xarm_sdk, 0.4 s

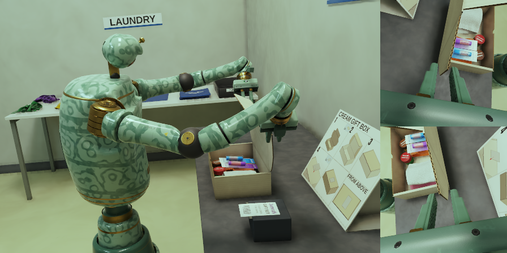R 607 -250 247, 0 63 -77, 100 0 -1, 25. L 607 249 251, 0 -65 -76, -100 0 1, 22. Base. Camera 347 -1405 638, -1 96 -27, 100 -1 -8
right.set_servo_cartesian([607.2, -250.0, 246.8, -179.6, -39.4, 89.6])
right.set_gripper_position(192)
left.set_servo_cartesian([606.9, 248.5, 251.4, 179.6, -40.6, -89.6])
left.set_gripper_position(166)
base.move(0.0, 0.0, 0.0)

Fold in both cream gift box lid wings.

right.set_servo_cartesian([606.9, -229.0, 222.3, -179.6, -39.4, 90.0])
right.set_gripper_position(146)
left.set_servo_cartesian([607.5, 227.6, 225.9, 179.5, -40.6, -89.6])
left.set_gripper_position(120)
base.move(-0.1, 0.0, 0.0)
